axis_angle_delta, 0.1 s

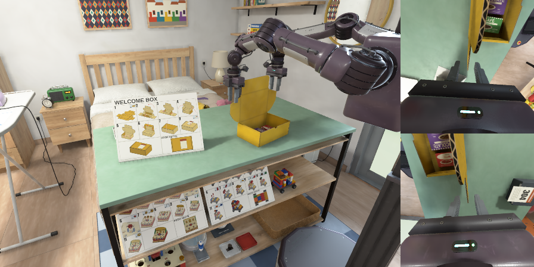R 608 -165 229, -2 0 -100, 100 0 -2, 34. L 609 166 227, -2 0 -100, -100 0 2, 34. Base. Camera -225 955 613, 73 -51 -45, -58 -82 -2

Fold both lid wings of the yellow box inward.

right position: 0.0 0.0 -2.0; rotation: 0.08 -1.00 0.03 0.2
left position: 0.0 0.0 -2.1; rotation: -0.21 -0.97 0.14 0.2
base: 0.0 0.0 0.0
